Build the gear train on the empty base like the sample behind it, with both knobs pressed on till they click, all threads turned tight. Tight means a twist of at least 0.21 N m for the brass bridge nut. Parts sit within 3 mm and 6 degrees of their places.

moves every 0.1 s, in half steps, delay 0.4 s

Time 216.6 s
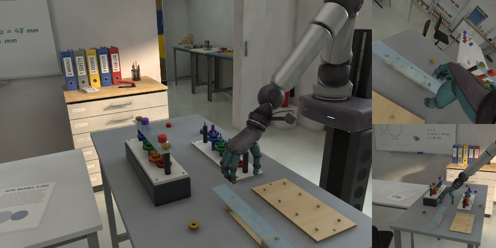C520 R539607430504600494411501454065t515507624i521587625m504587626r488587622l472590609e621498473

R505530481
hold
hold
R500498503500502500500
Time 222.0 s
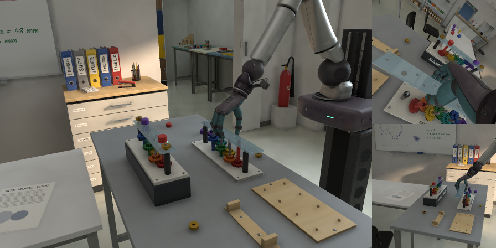C520 R534594495503600492409499459045t516516624i521576625m504576625r487576622l472573609e606474542

R501540526
R501530507
hold
R503502500501500502500
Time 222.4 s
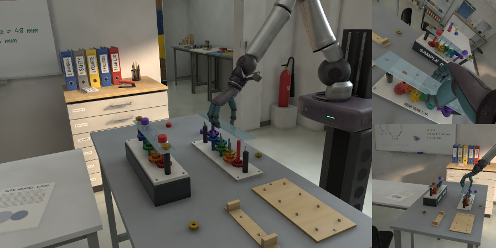C520 R533595514503600492409500459045t516516624i521576625m504576625r487576622l472573609e606476556

hold
hold
hold
hold
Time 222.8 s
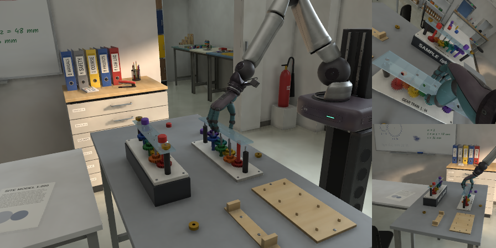C520 R533600516504600492409500459045t516516624i521576625m504576625r487576622l472573609e603479561

hold
hold
hold
R503498500t499515497r501498499
R504498499
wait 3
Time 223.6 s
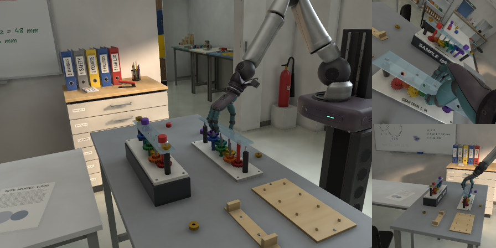C520 R533600516503600492409500459045t515516624i521576625m504576625r487576622l472573609e603479561

R498504501502500499500
R497508500502498496500
hold
R500502500
